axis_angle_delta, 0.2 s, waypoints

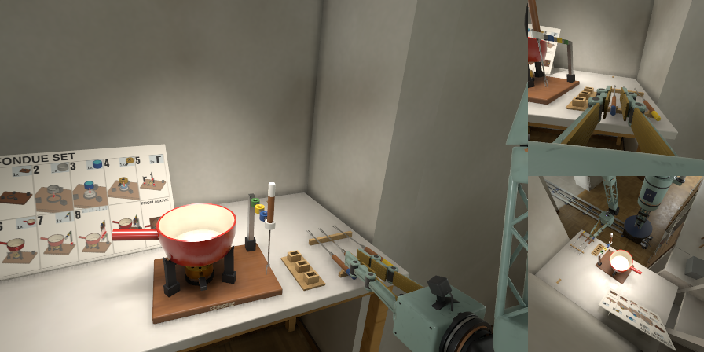R 897 -207 789, 100 0 -9, 0 -100 0, 23. Camera 462 223 1200, 87 -36 -34, -37 -93 3

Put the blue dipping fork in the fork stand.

position: 0.0 0.0 -0.5; rotation: -0.29 0.90 -0.34 0.1
